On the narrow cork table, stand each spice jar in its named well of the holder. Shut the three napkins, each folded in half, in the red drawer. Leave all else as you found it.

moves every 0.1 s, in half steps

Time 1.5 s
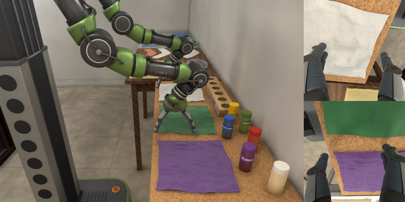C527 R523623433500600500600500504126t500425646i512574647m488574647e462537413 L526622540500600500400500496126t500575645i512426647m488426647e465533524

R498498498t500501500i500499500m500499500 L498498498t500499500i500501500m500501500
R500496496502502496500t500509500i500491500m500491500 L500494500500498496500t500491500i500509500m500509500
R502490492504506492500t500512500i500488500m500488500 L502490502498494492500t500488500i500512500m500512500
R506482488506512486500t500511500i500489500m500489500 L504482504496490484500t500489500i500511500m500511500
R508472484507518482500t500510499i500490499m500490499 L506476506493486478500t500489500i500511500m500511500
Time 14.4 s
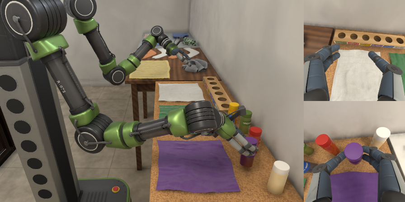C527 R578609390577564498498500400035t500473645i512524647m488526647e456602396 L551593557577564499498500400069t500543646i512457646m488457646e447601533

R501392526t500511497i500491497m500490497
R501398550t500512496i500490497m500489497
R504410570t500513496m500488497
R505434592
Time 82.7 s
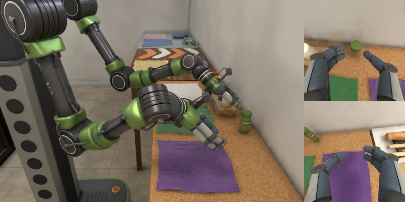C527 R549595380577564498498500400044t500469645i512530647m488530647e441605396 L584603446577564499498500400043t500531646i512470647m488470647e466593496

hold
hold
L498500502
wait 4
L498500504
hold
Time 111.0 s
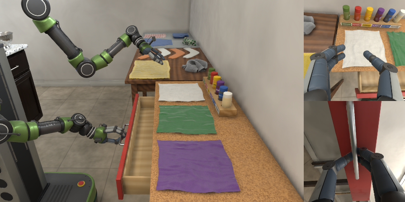C527 R463659471600500498500400501000t500496643i512502645m488503644e357607411 L513593566576564493491500400044t500531646i512470647m488470647e403596549

R450498501
R452498501
R454498500
R456498502
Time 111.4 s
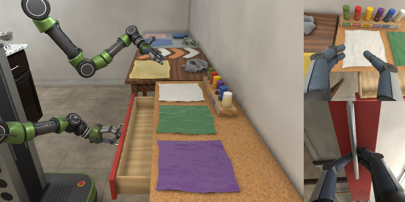C527 R458659472600500498500400501000t500496643i512502645m488503644e356607408 L513593566576564493491500400044t500531646i512470647m488470647e403596549

R460498502
R468498501
hold
hold
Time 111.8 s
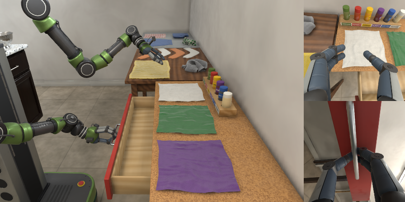C527 R454659472600500498500400501000t500496643i512502645m488503644e355606407 L512593566576564493491500400044t500531646i512470647m488470647e403596549

hold
hold
R480498502
R474498503
R468498501
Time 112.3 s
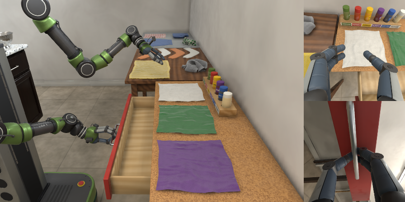C527 R453659472600500497500400501000t500496643i512502645m488503644e355606406 L513593566576564493491500400044t500531646i512470647m488470647e403596549

R466498501
R468498501
R468498501
hold
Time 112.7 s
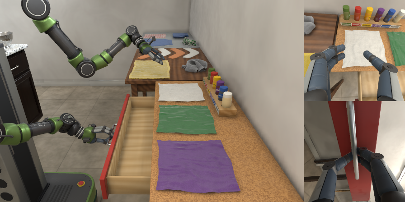C527 R450659472600500498500400501000t500496643i512502645m488503644e355606405 L512593566576564493491500400044t500531646i512470647m488470647e403596549

R480498502
hold
hold
R480498502
R474498503
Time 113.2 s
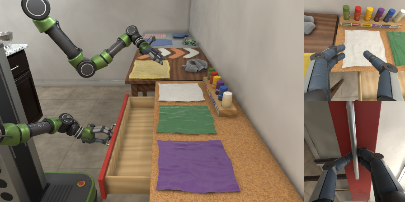C527 R449659472600500497500400501000t500496643i512502645m488503644e355606404 L513593566576564493491500400044t500531646i512470647m488470647e403596549

R468498501
R466498501
R466498501i500481489
R468498503
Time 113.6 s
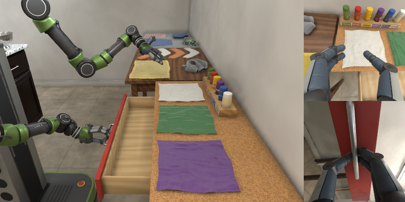C527 R445659472600500498500400501000t500496642i512502645m488503644e355606402 L512593566576564493491500400044t500531646i512470647m488470647e403596549

hold
hold
R486498501
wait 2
R480498502
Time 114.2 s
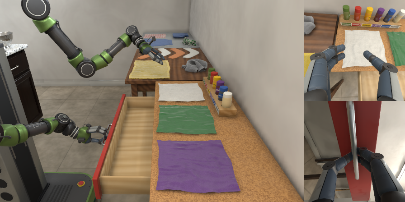C527 R444659472600500498500400501000t500496642i512502645m488503644e355606402 L513593566576564493491500400044t500531646i512470647m488470647e403596549

R474498503
R468498503
R466498501
R466498501
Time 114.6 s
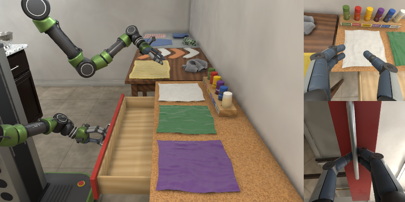C527 R442659472600500497500400501000t500496642i512502645m488503644e355605401 L512593566576564493491500400044t500531646i512470647m488470647e403596549

R468498503
hold
hold
R486498501
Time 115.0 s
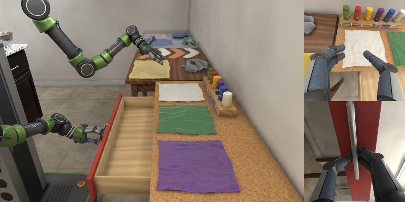C527 R439659472600500498500400501000t500496642i512502645m488503644e355605400 L512593566576564493491500400044t500531646i512470647m488470647e403596549

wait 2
R482498502
R474498503
R468498503
R466498503
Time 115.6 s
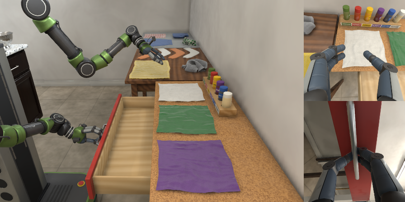C527 R437659472600500498500400501000t500496642i512502645m488503644e356605399 L513593566576564493491500400044t500531646i512470647m488470647e403596549

R468498503
R470498503t500520488m500483491
R474498503
hold
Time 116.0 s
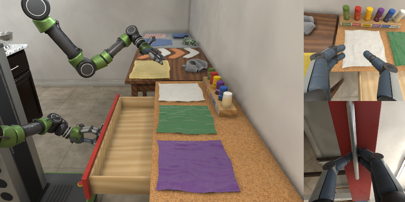C527 R434659472600500498500400501000t500496643i512502645m488503644e356605398 L512593566576564493491500400044t500531646i512470647m488470647e403596549

hold
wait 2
Rt500511495i500490495m500491496
Rt500501500i500499500m500499500
Rt500499500i500501500m500501500
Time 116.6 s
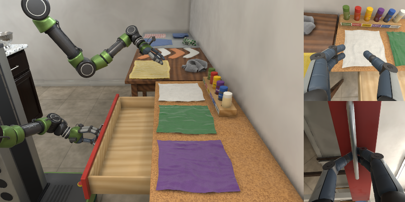C527 R434658472600500497500400501000t500495643i512503646m488503645e356605398 L512593566576564493491500400044t500531646i512470647m488470647e403596549

Rt500498499i500502499m500502499
Rt500497499i500503499m500503499
Rt500492500i500510500m500508500
Rt500482501i500519500m500517500
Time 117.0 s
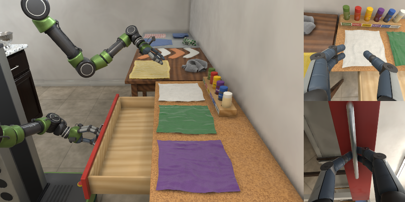C527 R433658472600500498500400501002t500490643i512508646m488509645e357605398 L512593566576564493491500400044t500531646i512470647m488470647e403596549

Rt500480501i500520499m500519500
Rt500490501i500512500m500512501
Rt500498501i500503501m500504501
Rm500499501
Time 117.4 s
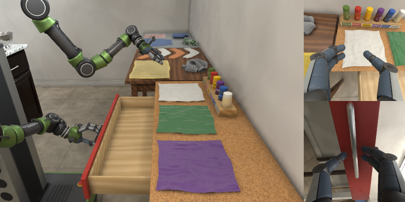C527 R433658472600500498500400501034t500474645i512525646m488525646e357605398 L512593566576564493491500400044t500531646i512470647m488470647e403596549

hold
Rt500501500
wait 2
R486498499
R472498499
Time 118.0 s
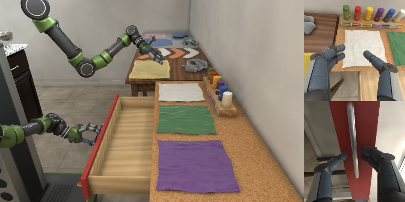C527 R432658472600500498500400501030t500476645i512523647m488523647e357605398 L512593566576564493491500400044t500531646i512470647m488470647e404596549

R460500500
R456500498
R458500500
R464498499
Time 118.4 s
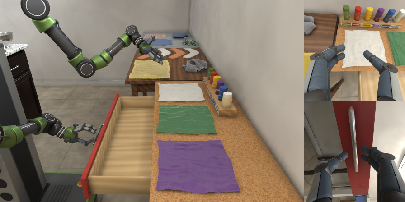C527 R425659472600500498500400501030t500476645i512523647m488523647e359605396 L512593566576564493491500400044t500531646i512470647m488470647e404596549

R476498500
hold
hold
hold
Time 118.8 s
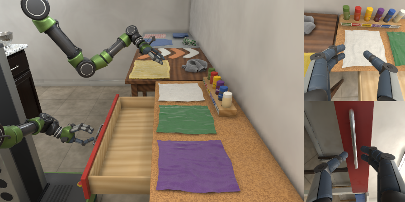C527 R423658473600500498500400501030t500476645i512523647m488523647e360605396 L512593566576564493491500400044t500531646i512470647m488470647e404596549

hold
R498498498
R498496498
R498492498e500492498 Le498494498
R498488498e500486500
R498482500e500480500 L498500498e494484497
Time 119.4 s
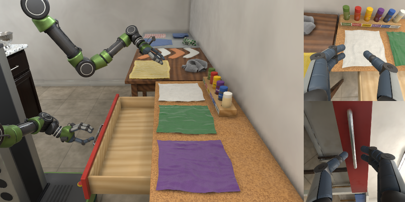C527 R423657472600500498500400501030t500476645i512523647m488523647e360603396 L512593566576564493491500400044t500531646i512470647m488470647e403594549

R498478500e500476500 Le491482495
R498472500e500472500 Le491478495
R500468498e500468500 Le491474495
R500462498e500464500 Le489470493
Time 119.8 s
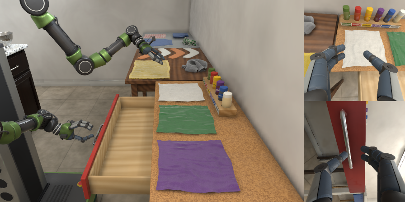C527 R423653473600500498500400501030t500476645i512523647m488523647e360600396 L512593566576564493491500400044t500531646i512470647m488470647e402592548

R500460498e500460500 Le489466493
R498456498e500456500 Le487462493
R498452498e500452500 Le487458493
R498448500e500448500 Le487456493
